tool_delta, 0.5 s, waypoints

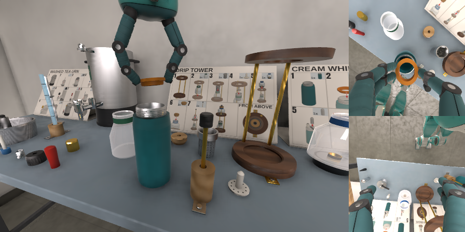R 344 -107 57, 0 100 0, -99 0 15, 126, tips 0 -75 146, 12 74 147, -12 74 147. L -42 -1 258, -4 99 11, 95 0 31, 44, tips 0 32 145, 12 -29 147, -12 -30 147. Base. Head 9 17. Camera 230, 0 30 96, 100 0 0

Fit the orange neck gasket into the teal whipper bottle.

R500500500 L500498508500500500498t500499500i500500500m500502499 B500500500
